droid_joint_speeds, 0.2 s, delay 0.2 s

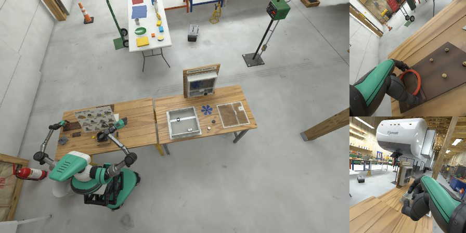R joints 137 60 -91 111 40 -98 100, 598 -323 343, 67 -17 -72, 38 -76 53, 8, tips 18 31 106, 18 64 108, 6 44 74, -9 41 66, -21 39 60. L joints 128 76 -119 77 85 -51 19, 601 550 23, -1 0 -100, -96 -27 1, 87, tips 15 4 125, 23 -98 126, 6 -99 125, -10 -40 66, -22 -39 59. Torso joints 154. Base. Camera -25 -989 1757, 44 10 -89, 10 -99 -7

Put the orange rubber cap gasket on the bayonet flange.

[0.00, 0.00, 0.00, 0.00, 0.00, 0.00, 0.00, 0.91, 0.000, 0.000, 0.000, 0.000, 0.000, 0.000, 0.000, 0.000, 0.000, 0.000, 0.000, 0.000, 0.000, 0.000, 0.000, 0.00, 0.00, 0.00, 0.00, 0.00, 0.00, 0.00, 0.18, 0.000, -0.013, -0.001, 0.000, 0.000, 0.000, 0.000, -0.004, 0.000, 0.000, 0.001, -0.007, 0.000, 0.001, -0.007, 0.000, 0.000, 0.000, 0.00]
